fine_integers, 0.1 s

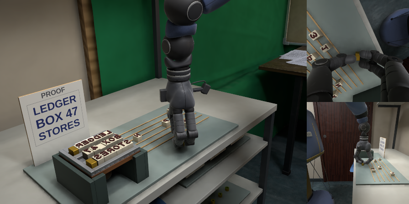R 648 -162 25, 0 0 -100, -89 45 0, 6, tips 0 -16 158, 15 13 160, -15 13 160. Base. Camera 125 316 421, 74 -56 -37, -62 -79 -5
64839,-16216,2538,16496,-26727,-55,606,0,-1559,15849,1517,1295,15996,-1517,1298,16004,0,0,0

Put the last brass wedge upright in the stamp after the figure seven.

64884,-16103,3290,16496,-26729,-53,0,0,-1236,15613,1517,1002,15874,-1517,998,15804,-3,-8,-1
